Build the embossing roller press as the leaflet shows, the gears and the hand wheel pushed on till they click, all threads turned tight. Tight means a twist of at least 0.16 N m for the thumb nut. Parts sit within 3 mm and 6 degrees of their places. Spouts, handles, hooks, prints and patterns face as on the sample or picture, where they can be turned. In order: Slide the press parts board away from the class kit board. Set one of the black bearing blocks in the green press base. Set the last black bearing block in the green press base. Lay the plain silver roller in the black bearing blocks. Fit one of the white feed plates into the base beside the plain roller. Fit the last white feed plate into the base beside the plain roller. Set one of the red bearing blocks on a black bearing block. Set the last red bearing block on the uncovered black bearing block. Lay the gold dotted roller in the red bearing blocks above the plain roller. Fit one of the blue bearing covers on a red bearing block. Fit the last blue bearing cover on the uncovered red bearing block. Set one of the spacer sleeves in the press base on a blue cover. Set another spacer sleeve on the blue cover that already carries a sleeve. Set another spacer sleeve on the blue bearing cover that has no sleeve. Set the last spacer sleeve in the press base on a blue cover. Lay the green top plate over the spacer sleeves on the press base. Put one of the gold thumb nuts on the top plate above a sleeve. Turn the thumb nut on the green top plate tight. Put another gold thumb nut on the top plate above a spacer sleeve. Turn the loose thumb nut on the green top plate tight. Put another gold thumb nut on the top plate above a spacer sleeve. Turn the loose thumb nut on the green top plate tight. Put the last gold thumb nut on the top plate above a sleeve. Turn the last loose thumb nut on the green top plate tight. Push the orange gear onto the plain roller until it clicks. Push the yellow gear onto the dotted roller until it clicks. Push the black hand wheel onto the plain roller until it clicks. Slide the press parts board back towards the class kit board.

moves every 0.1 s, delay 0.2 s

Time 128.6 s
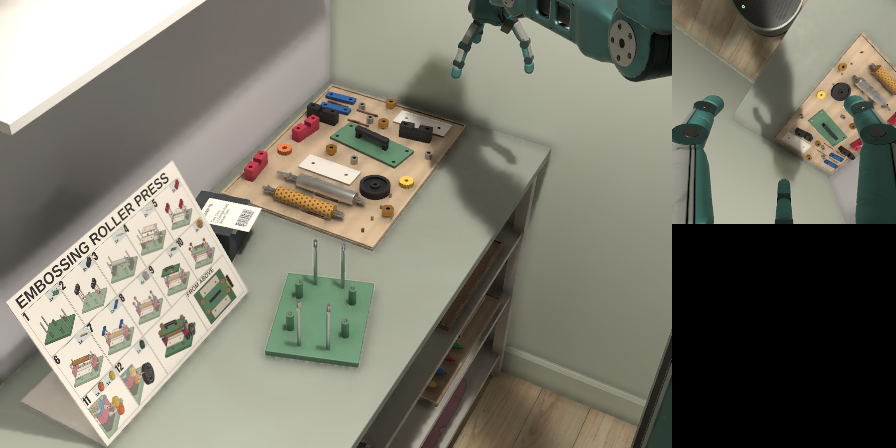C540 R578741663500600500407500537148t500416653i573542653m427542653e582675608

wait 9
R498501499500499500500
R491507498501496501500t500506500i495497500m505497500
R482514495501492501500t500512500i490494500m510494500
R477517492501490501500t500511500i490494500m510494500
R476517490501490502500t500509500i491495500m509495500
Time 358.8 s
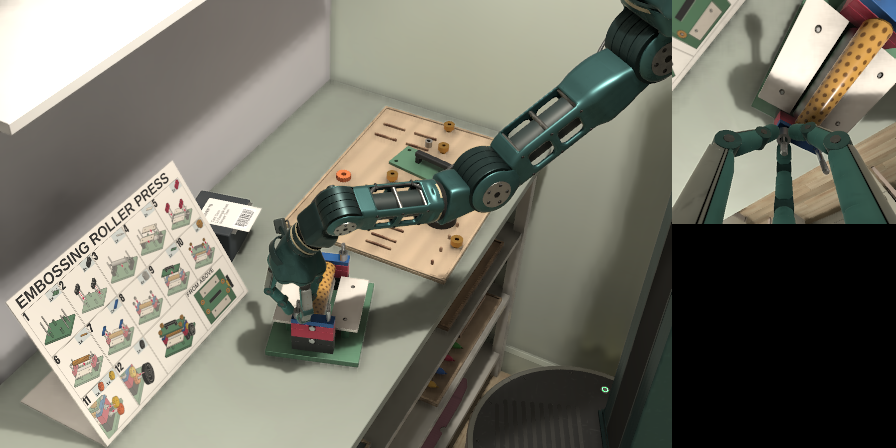C540 R487796542501600499599499484015t500484652i513508652m486508653e565741565

Ri502501500
Rt500499500i502501500m499501500
Rt500498500i502501500
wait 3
R500486500
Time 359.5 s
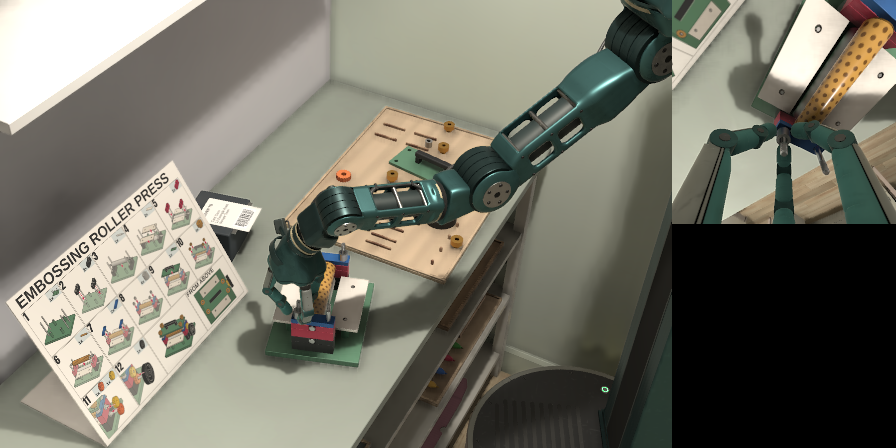C540 R487796542501600499599499484022t500481652i516509652m483510652e565741565

R500472502t500499500
R498466509500503500500t500503499i496498498m504497498
R497472520500506499500t500501500i499500500m501500500
R494483538500512499500t500502500i497498499m503498499
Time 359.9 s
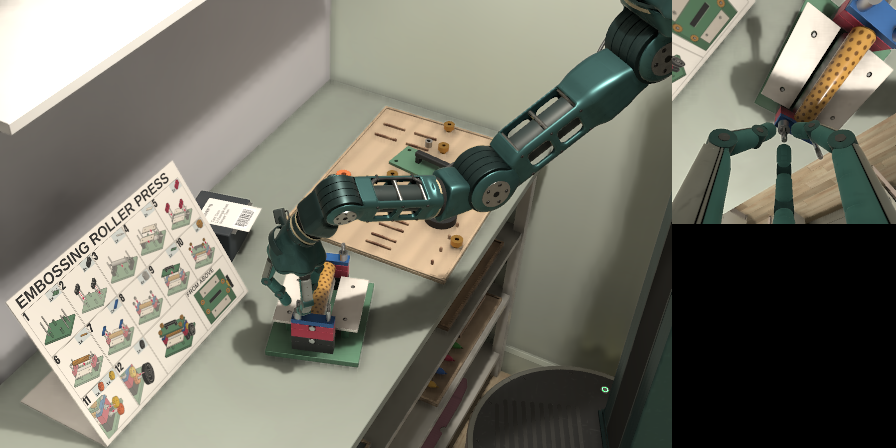C540 R487789542500600499599499484022t500480652i517510652m483510652e565741565

R493495553499516498500t500504498i494497497m506497497
R494502562499518498500t500499501i501501501m499501501
R496504562499519498500
R500506562500519499500
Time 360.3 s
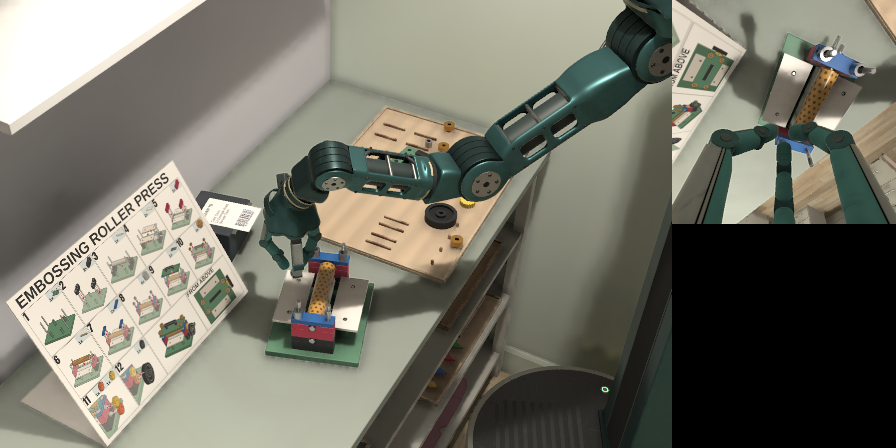C540 R484783559502600498594497466012t500484651i512507650m488507650e562740571

R503507561500519499500
R506507561500519499500
R507506561500519499500
R510507560500519499500
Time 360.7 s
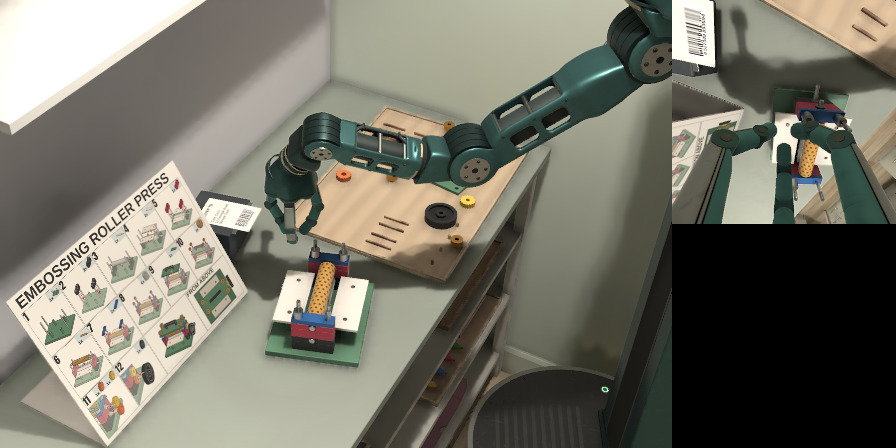C540 R484785585503600496581495441020t500481653i516509652m484509653e560742583

R512508560500520499500
R515508559500520499500
R518508558501519499500
R521508557501519499500
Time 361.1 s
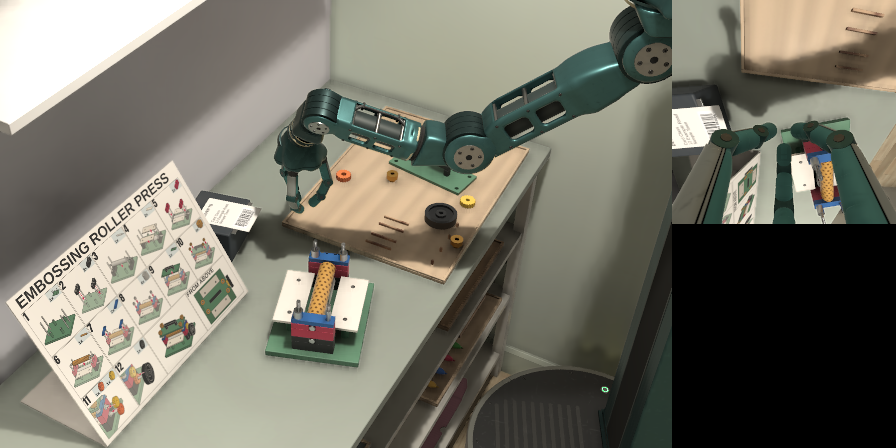C540 R488788610503600494561494421020t500481653i516509652m484509653e561743594

R523508556501519500500
R526508556500520500500
R528508554500520499500
R530508553501520499500
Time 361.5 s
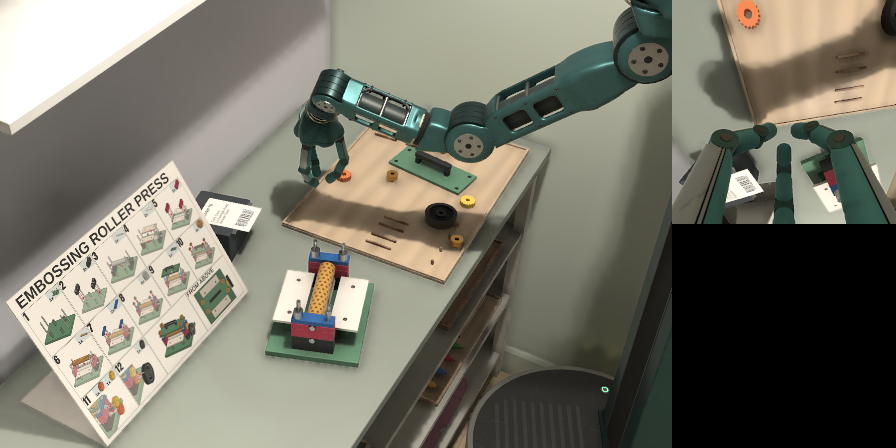C540 R496792635502600494537494407020t500481653i516509652m484509653e564745605

R532508551501519499500
R535508549501519500500
R538508548502520500500
R540509545502520499500
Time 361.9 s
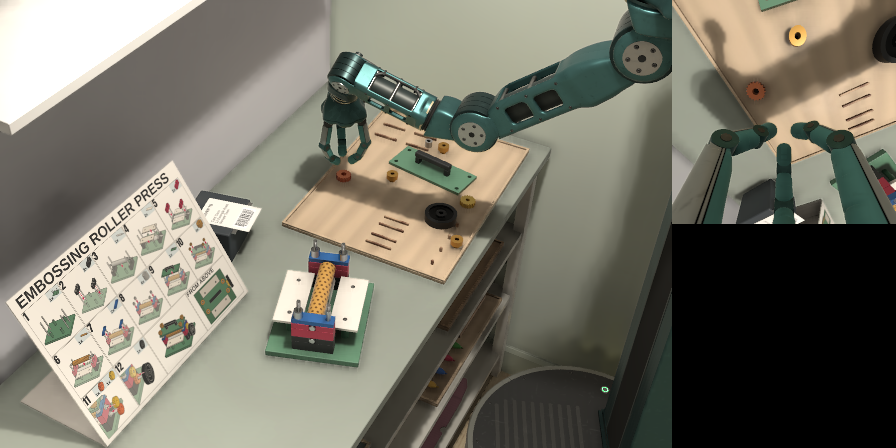C540 R509795657501600494509494401020t500481653i516509652m484509653e569747616

R541508544501520499500
R543508542501520499500
R545508540502519499500
R547508537502519499500
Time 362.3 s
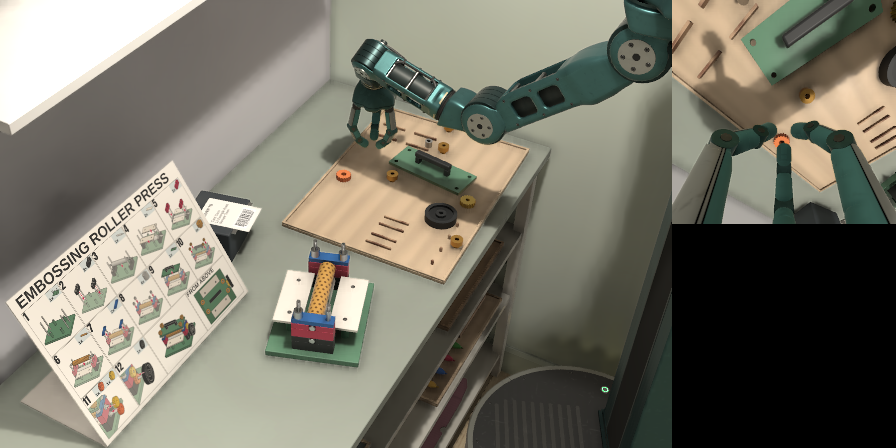C540 R525799676500600495479495402020t500481653i516509652m484509653e575749625

R548508535502519500500
R544507529502518499500
R539506524502515499500
R531504518502512499500
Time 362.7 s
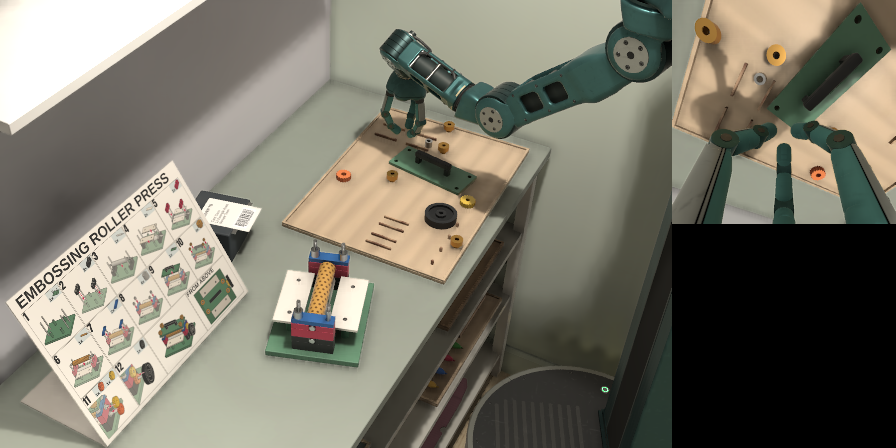C540 R542802691499600497456497410020t500481653i516509652m484509653e583751632

R524503513501509499500
R513502507
hold
R500500500500500500500
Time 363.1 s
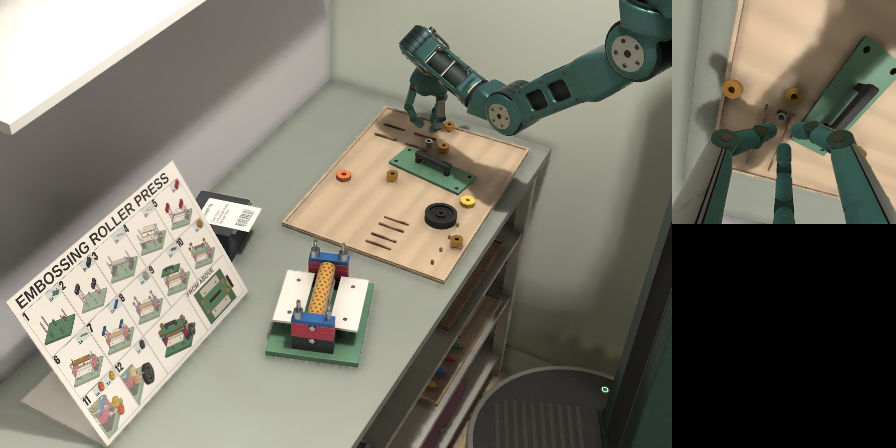C540 R556804700500600499440500420020t500481653i516509652m484509653e589752636

hold
R500502500
R500513500
R500525500
R500530500
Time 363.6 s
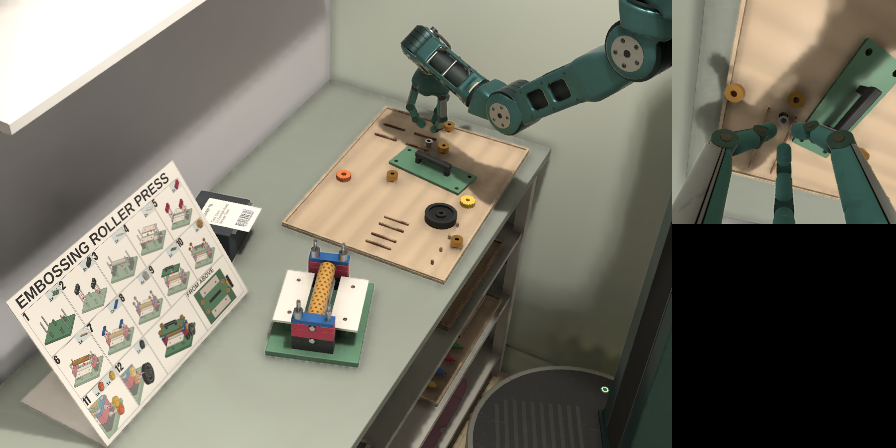C540 R557805700500600500439500420020t500481653i516509652m484509653e589752637

R500526500
R500515499
R500505499
hold
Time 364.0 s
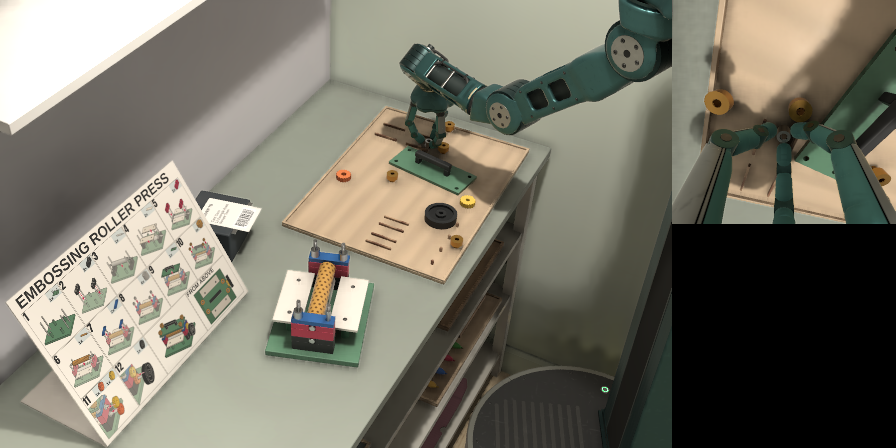C540 R557816700500600499439500420020t500481653i516509652m484509653e589752637

R500500500t500503500i498499500m503498500
Rt500505500i496498500m505497500
Rt500505500i496497500
Rt500505500i496497500m504498500
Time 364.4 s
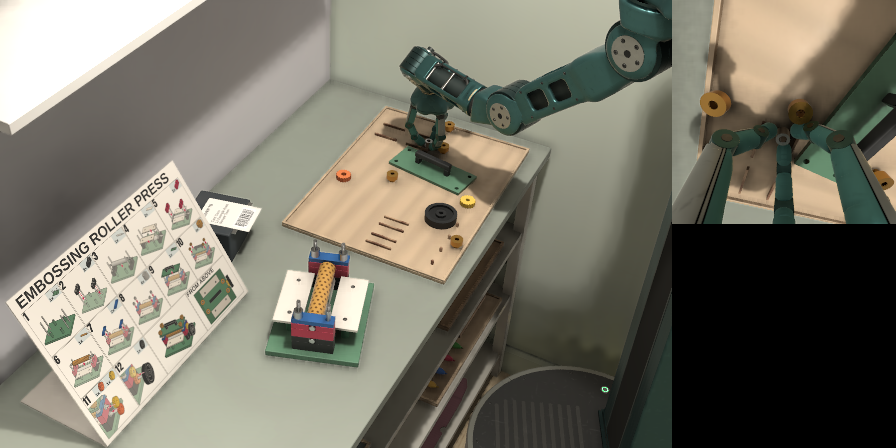C540 R557817700500600500440500420019t500482653i516509652m485509653e589752637

Rt500503498i497498498m504498498
Rt500506496i493496495m508495495
Rt500509495i489494493m512493492
hold
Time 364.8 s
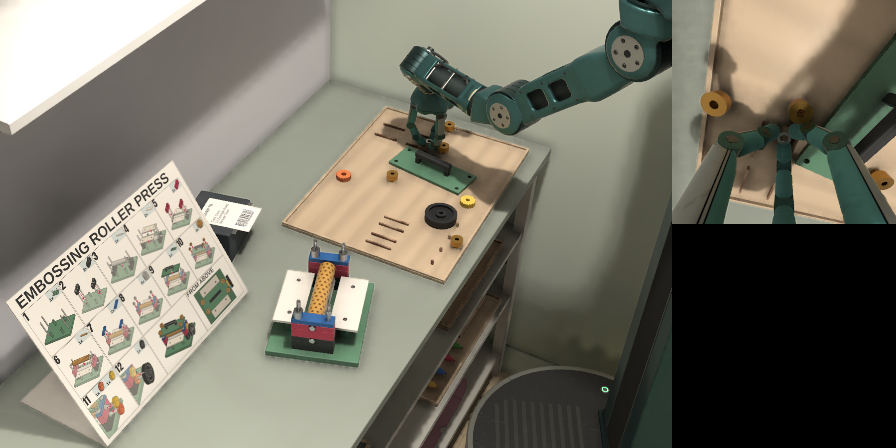C540 R557816700500600500440500420013t500485653i513508653m488507653e589752637

Rm510494494
hold
R500499500
R500497500
R500494500
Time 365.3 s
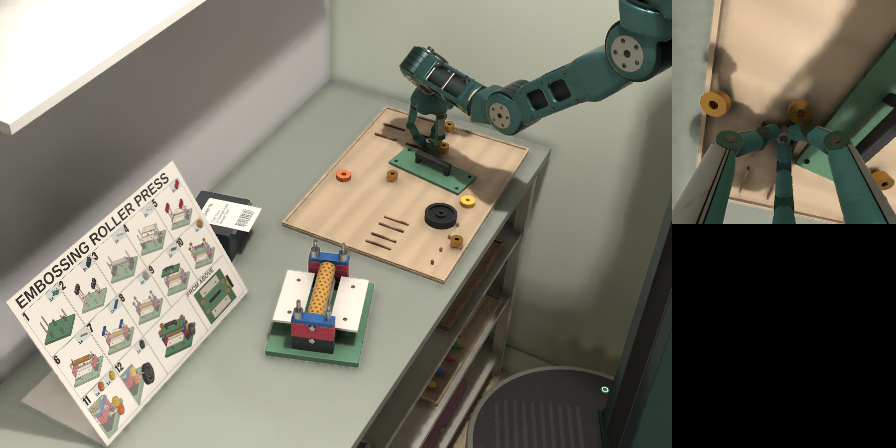C540 R557817700500600500440500420011t500485652i512507652m489507652e589752637

R500490500
R500487500
R500485500
R500486500
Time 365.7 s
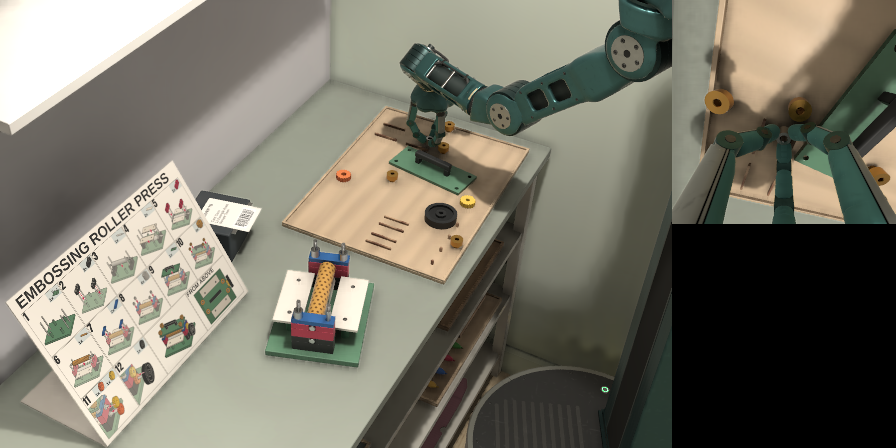C540 R557814700500600500440500420011t500485652i512507652m489507652e590752636

R500491500
hold
hold
hold
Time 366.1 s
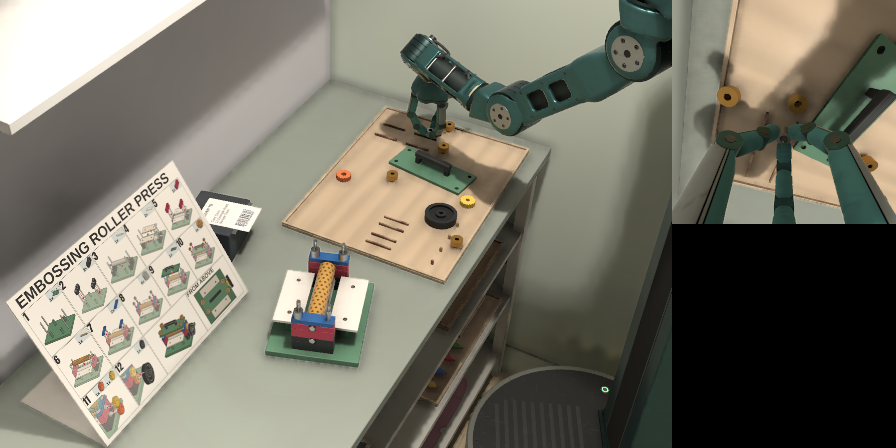C540 R557809700500600500440500420011t500485652i512507652m489507652e590752636

R499486500
R497472500
R486462495501496500500
R474461487501493499500
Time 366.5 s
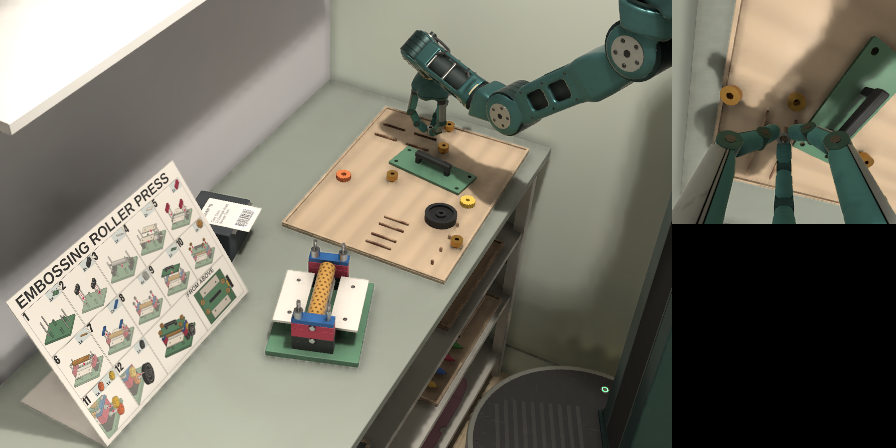C540 R557807700500600499439500420011t500485652i512507652m489507652e590752637

R463466478500490499500
R457474470499487499500
R455481465499486500500
R455485462500486500500
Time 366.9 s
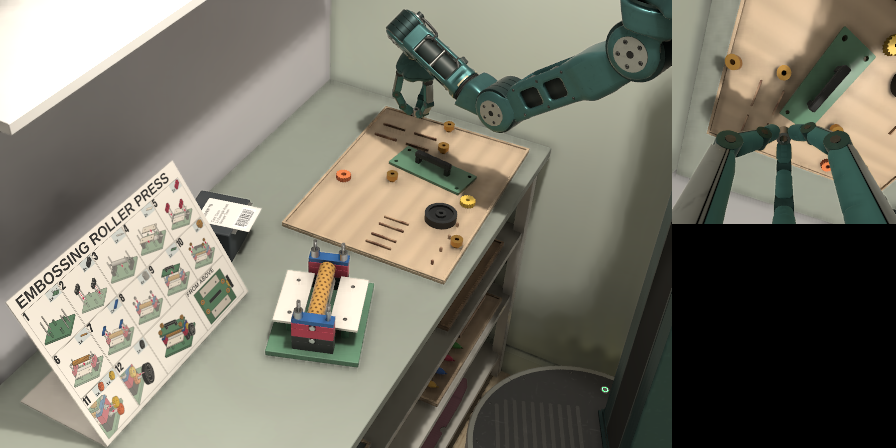C540 R545791693501600500449501414011t500485652i512507652m489507652e584749635

R457488459500486500500
R458490457500485501500
R461493455499485501500i491493495
R463494453499485500500
